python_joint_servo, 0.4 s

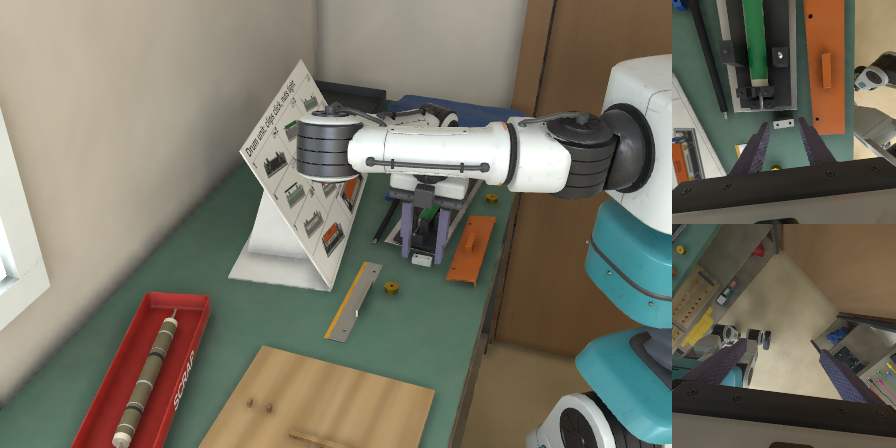R joints -2 114 35 122 -52 103 -136, 290 -331 321, 0 0 -100, 0 -100 0, 128. L joints 92 73 -110 128 79 -76 21, 335 303 28, -1 0 -100, -58 -81 0, 50. Torso joints 363. Base. Camera -620 752 782, 80 -24 -55, -28 -96 1
right.servo_j([-0.029, 1.982, 0.615, 2.121, -0.903, 1.794, -2.374])
right.gripper.move(0.128)
left.servo_j([1.614, 1.273, -1.925, 2.234, 1.387, -1.325, 0.364])
left.gripper.move(0.050)
torso.move(0.363)
base.move(0.000, 0.000, 0.000)

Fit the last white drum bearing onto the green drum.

right.servo_j([-0.030, 1.981, 0.614, 2.122, -0.904, 1.793, -2.374])
left.servo_j([1.586, 1.259, -1.945, 2.218, 1.354, -1.291, 0.371])
left.gripper.move(0.010)
